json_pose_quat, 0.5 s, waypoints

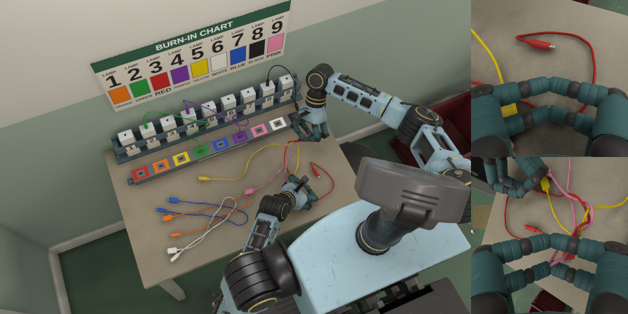R 452 -125 899, -44 27 -86, 86 38 -33, 0, tips 19 -4 109, 19 6 110, -19 7 110, -19 -5 109. L 331 -72 811, 27 -68 -68, -93 -37 0, 0, tips 19 5 109, 19 -6 109, -19 -6 108, -19 5 108. Base. Camera -32 303 2125, 39 -14 -91, -37 -93 -1
{"right": {"position": [0.452, -0.125, 0.899], "rotation": [0.266, -0.556, -0.787, 0.020], "gripper": 0.000, "thumb": [0.019, -0.004, 0.109], "index": [0.019, 0.006, 0.110], "middle": [-0.019, 0.007, 0.110], "ring": [-0.019, -0.005, 0.109]}, "left": {"position": [0.331, -0.072, 0.811], "rotation": [0.221, 0.760, -0.515, 0.331], "gripper": 0.000, "thumb": [0.019, 0.005, 0.109], "index": [0.019, -0.006, 0.109], "middle": [-0.019, -0.006, 0.108], "ring": [-0.019, 0.005, 0.108]}, "base": [0.000, 0.000, 0.000]}

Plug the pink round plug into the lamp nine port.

{"right": {"position": [0.460, -0.136, 0.906], "rotation": [0.261, -0.537, -0.802, 0.015], "thumb": [0.019, 0.002, 0.104], "index": [0.019, -0.005, 0.101], "middle": [-0.019, -0.004, 0.101], "ring": [-0.019, 0.004, 0.102]}, "left": {"position": [0.330, -0.072, 0.809], "rotation": [0.222, 0.760, -0.514, 0.329], "thumb": [0.019, 0.000, 0.105], "index": [0.019, 0.002, 0.103], "middle": [-0.019, 0.001, 0.103], "ring": [-0.019, -0.001, 0.103]}}
